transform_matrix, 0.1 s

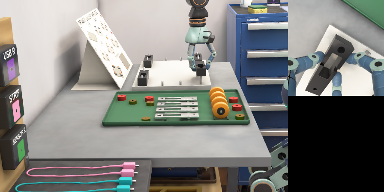R 357 104 839, -1 -1 -100, 99 12 -1, 40, tips 0 -31 147, 22 15 145, -22 15 145. Base. Camera 208 1843 1238, 19 -94 -28, -98 -19 -4
matrix: -0.122 0.993 -0.008 0.357 0.993 0.122 -0.009 0.104 -0.008 -0.009 -1.000 0.839; gripper: 0.040; thumb: 0.000 -0.031 0.147; index: 0.022 0.015 0.145; middle: -0.022 0.015 0.145
base: 0.000 0.000 0.000

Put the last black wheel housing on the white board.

matrix: -0.122 0.993 -0.007 0.357 0.993 0.122 -0.010 0.104 -0.009 -0.008 -1.000 0.834; gripper: 0.025; thumb: 0.000 -0.024 0.144; index: 0.019 0.010 0.144; middle: -0.018 0.011 0.144
